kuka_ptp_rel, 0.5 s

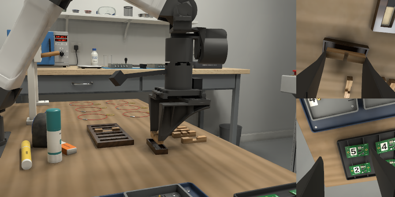R joints 0 28 72 83 89 0, 397 -297 915, -5 1 -100, 0 100 1, 75. L joints 19 30 85 64 89 13, 396 171 837, 0 -1 -100, 11 99 -1, 59. Camera 178 -355 993, 35 93 -15, 94 -35 2

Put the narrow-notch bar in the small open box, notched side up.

L: PTP_REL {A1 -0.16, A2 1.10, A3 1.22, A4 -1.98, A5 -0.36, A6 -0.14}
L: GRIP(48.8)
